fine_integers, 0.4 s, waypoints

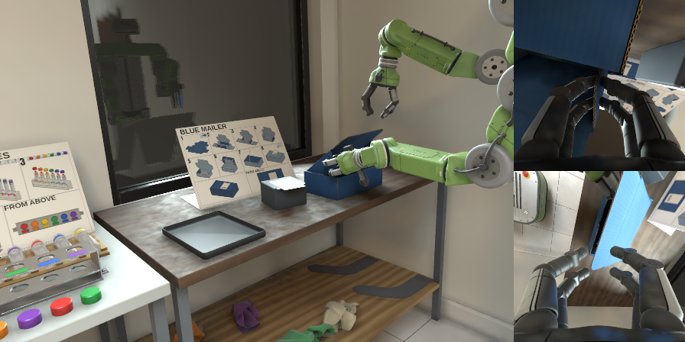R 588 -50 279, 20 6 -98, 92 34 21, 32, tips 18 -24 146, 18 24 147, -18 24 146, -18 -24 147. L 660 110 114, 94 -16 -31, 10 97 -22, 0, tips 18 6 145, 18 -6 146, -18 -7 146, -18 5 145. Base. Camera -193 1088 426, 77 -59 -24, -62 -78 -7
58754,-5039,27948,17164,24622,2467,3226,1849,-2446,14629,1842,2380,14671,-1842,2406,14648,-1842,-2385,14670,66047,10955,11352,-589,18956,-2767,0,1825,572,14522,1842,-625,14598,-1842,-695,14609,-1842,505,14486,0,0,0

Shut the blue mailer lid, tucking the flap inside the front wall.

59084,-1031,28706,20049,23199,2035,3310,1849,-2446,14634,1842,2404,14677,-1842,2416,14645,-1842,-2417,14708,66071,10988,11290,-607,18950,-2819,0,1833,-2323,12627,1842,3472,11302,-1842,3607,10911,-1842,-3096,11980,-16,-7,0
